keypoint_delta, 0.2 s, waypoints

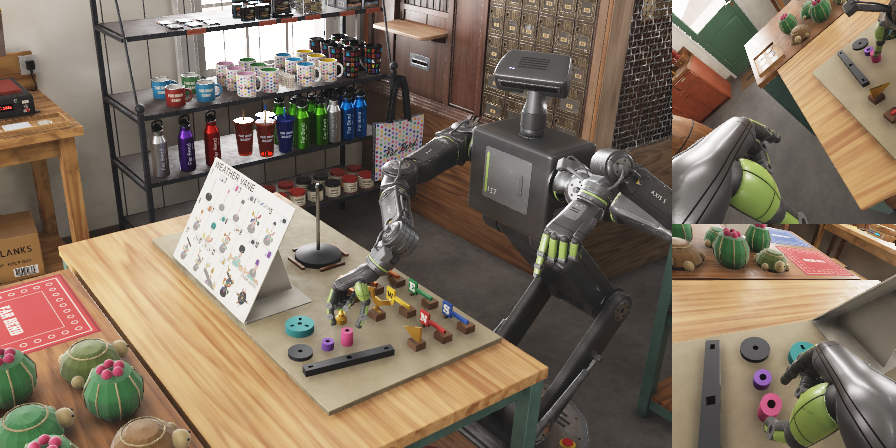R 22 942 1490, -8 93 -35, -98 -1 20, 27, tips 15 18 124, 15 75 125, 6 44 75, -10 40 66, -21 39 59. L 446 736 1375, 0 100 0, 83 0 56, 72, tips 15 12 123, 15 -106 124, 6 -43 74, -10 -40 66, -22 -39 60. Base. Camera 1008, 0 42 91, 100 0 0

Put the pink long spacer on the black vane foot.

R499501500505501499496501500t500501500i500500500m500500500r500500500l500500500 L500500500496500497504500502t500500500i500500500m500500501r500500500l500500500 B500500500
